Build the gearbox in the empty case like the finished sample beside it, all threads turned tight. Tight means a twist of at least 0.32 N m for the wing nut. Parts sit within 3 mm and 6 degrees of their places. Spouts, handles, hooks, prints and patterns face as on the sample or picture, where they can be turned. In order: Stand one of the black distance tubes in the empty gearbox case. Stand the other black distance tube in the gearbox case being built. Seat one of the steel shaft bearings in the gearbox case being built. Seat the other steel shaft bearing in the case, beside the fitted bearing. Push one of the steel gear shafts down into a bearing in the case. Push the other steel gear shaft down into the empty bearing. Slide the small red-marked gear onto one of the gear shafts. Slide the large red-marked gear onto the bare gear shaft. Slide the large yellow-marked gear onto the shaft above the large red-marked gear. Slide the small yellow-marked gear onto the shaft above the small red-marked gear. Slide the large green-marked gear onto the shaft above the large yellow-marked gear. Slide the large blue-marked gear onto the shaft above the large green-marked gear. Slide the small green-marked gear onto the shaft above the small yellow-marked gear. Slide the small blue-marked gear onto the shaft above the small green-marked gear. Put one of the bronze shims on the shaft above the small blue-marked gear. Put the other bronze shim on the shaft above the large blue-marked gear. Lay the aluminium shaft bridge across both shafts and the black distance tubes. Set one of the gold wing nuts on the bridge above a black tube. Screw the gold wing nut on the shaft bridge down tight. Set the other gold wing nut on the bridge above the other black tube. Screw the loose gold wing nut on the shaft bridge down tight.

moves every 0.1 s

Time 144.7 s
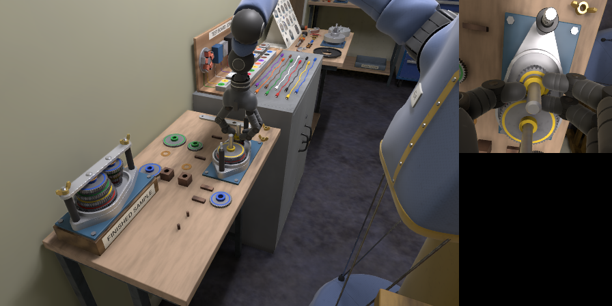C535 R508644481499600503595502469017t500477659i515517661m485515660e553507562

Rt500502499i500497499m500498499
R501498499t500499500i500501500m500501500
Rt500498500i500502500m500502500
Rt500496500i500504500m500504500
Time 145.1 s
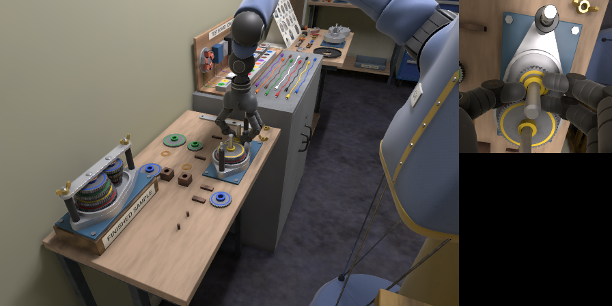C535 R509645481499600503595502469018t500476659i515518661m485516660e553508562

Rt500494500i500509500m500510500
Rt500497500i500507500
hold
Rt500501500
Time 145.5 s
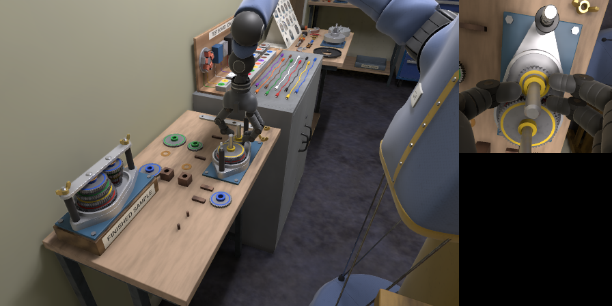C535 R509645481499600503595502469031t500472659i515525661m485525660e553508562

R501498499
hold
R501498499
hold
Ri500500499
hold
R501496499
R501491499
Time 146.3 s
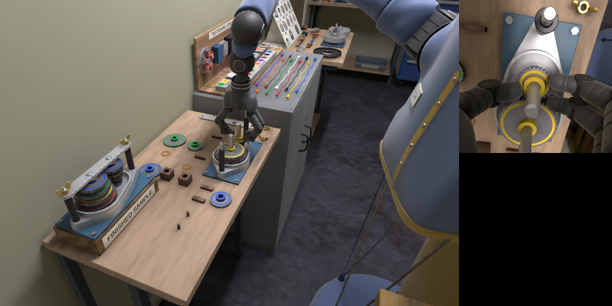C535 R509644481499600503595502469031t500472659i515525660m485525660e553507562

R501483499
R501473498e511485500
R501467498e514481500
R500466498e514482501
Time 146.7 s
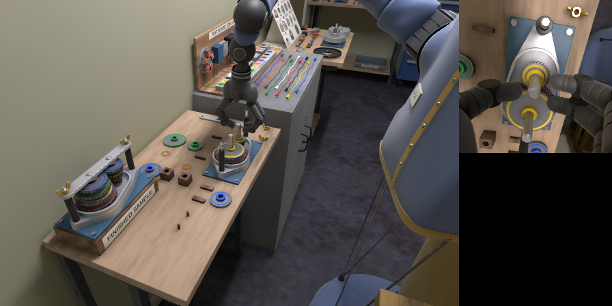C535 R509634481499600503595502469031t500472659i515526660m485525660e558501562

R495472501500498500500t500498499i500503500m500503499
R487481504500496500500
R476491507500494500500t500498500i500502500m500502500
R464499511500491500500
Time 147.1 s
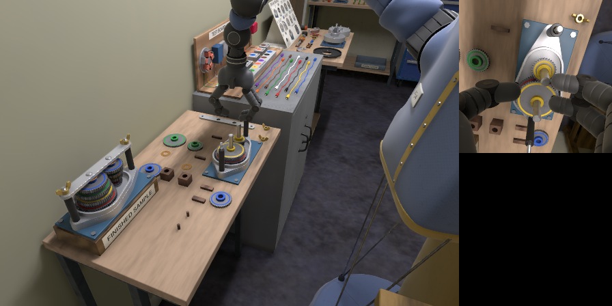C535 R503626483498600503596502474035t500471658i515528660m485528660e560497562

R457506514500489499500e487507493
R453511515500488500500e485508491
R453515516500488501500e483512491
R453517516500488501500e480525497
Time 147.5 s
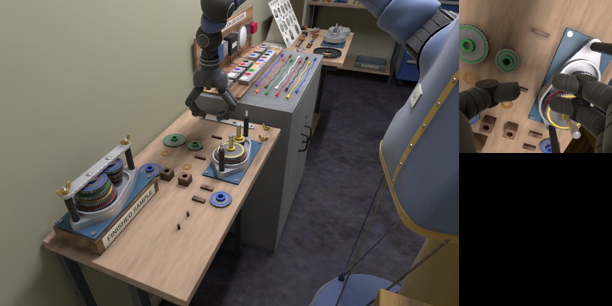C535 R483631490500600502600500491036t500470659i515528660m485528660e554501558

R454519516500488501500e478533499
R455523515500488501500
R457525514500488501500
R458526513500489501500e477529491
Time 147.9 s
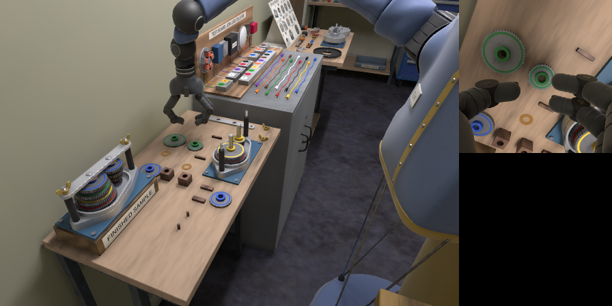C535 R464640497500600500600500509036t500470659i515528660m485528660e544511555

R464527512500491501500e479535495
R472526509500493501500e482530494
R482521506500495501500
R492515502
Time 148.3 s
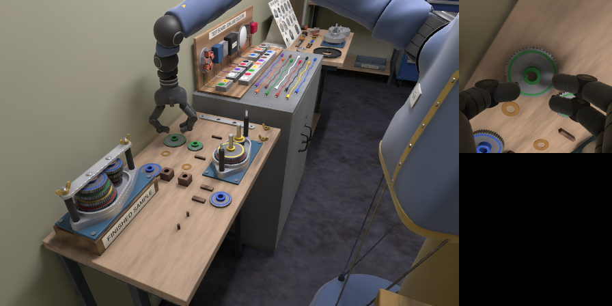C535 R451651501501600500598499520035t500470659i515528660m485528660e537522552

R498508500501499501500
R500502499
hold
R501499499500500501500
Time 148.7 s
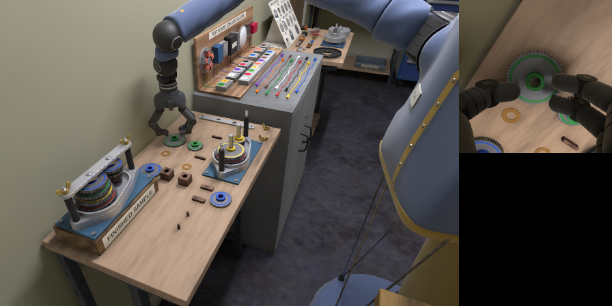C535 R450654502500600500598500521035t500470659i515528660m485528660e536524552

R501499499
hold
R501501499
R501505499
